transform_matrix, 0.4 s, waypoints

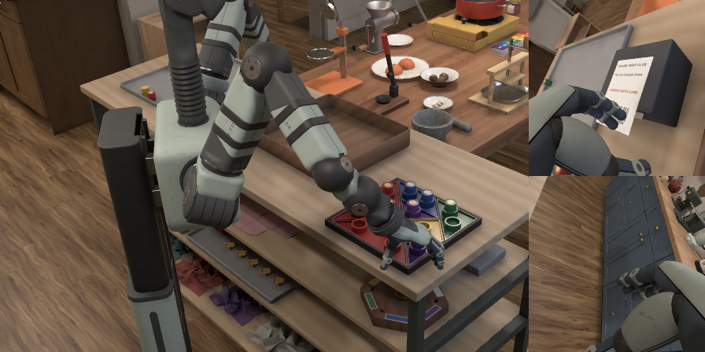R 433 -358 203, 0 0 -100, 100 0 0, 81, tips 13 -10 103, 18 89 104, 3 90 105, -11 90 102. L 256 635 111, 0 -2 -100, 3 -100 2, 45, tips 12 -10 105, 20 -68 105, 5 -68 105, -8 -34 55. Base. Camera 115 -1316 1039, 5 85 -53, 99 -11 -9
right matrix: 0.001 1.000 -0.004 0.433 1.000 -0.001 0.002 -0.358 0.002 -0.004 -1.000 0.203; gripper: 0.081; thumb: 0.013 -0.010 0.103; index: 0.018 0.089 0.104; middle: 0.003 0.090 0.105; ring: -0.011 0.090 0.102
left matrix: 1.000 0.029 0.001 0.256 0.029 -0.999 -0.015 0.635 0.001 0.015 -1.000 0.111; gripper: 0.045; thumb: 0.012 -0.010 0.105; index: 0.020 -0.068 0.105; middle: 0.005 -0.068 0.105; ring: -0.008 -0.034 0.055
base: 0.000 0.000 0.000

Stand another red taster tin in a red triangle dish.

left matrix: 0.912 0.410 0.007 0.132 0.410 -0.912 -0.016 0.712 0.000 0.017 -1.000 0.094; gripper: 0.046; thumb: 0.012 -0.009 0.105; ring: -0.008 -0.034 0.056
